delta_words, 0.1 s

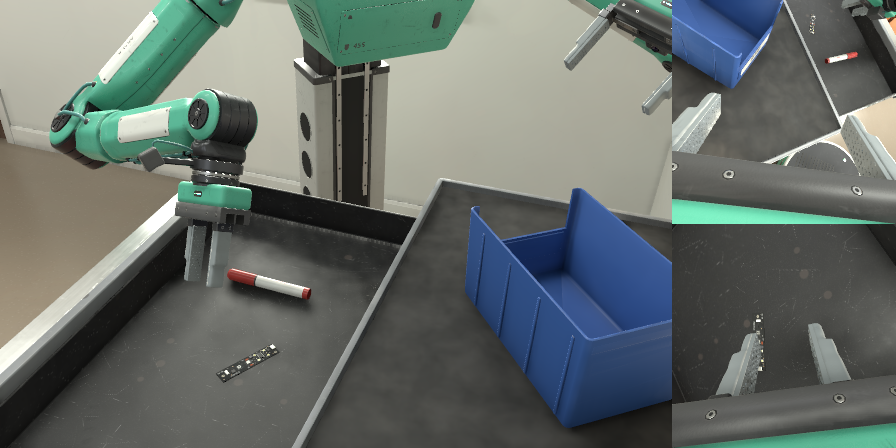R -181 556 711, -13 83 -54, -69 32 65, 44. L 347 330 816, -66 66 -35, -60 -19 78, 110. Camera 657, -1 56 83, 100 1 0

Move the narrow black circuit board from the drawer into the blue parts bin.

R right 13 down 11 near 16 tipaway 5 cw 5 tipleft 7 L right 0 tipaway 0
